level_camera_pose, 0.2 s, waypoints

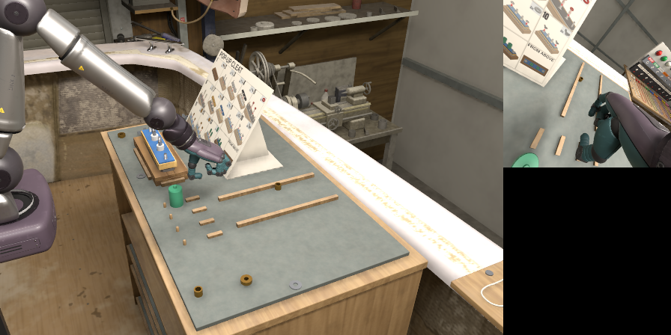R -109 679 1060, -1 100 -1, 96 1 27, 21, tips 16 21 106, 17 70 107, 6 43 73, -10 40 65, -21 39 58. Base. Camera 792, 0 52 85, 100 0 0
R473670515499600499596501527021t500500500i500500500m500500500r500500500l500500500 B500500500

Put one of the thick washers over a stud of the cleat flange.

R485673498500600500598500522023t501500500i499502501m500500502r500500502l500500502
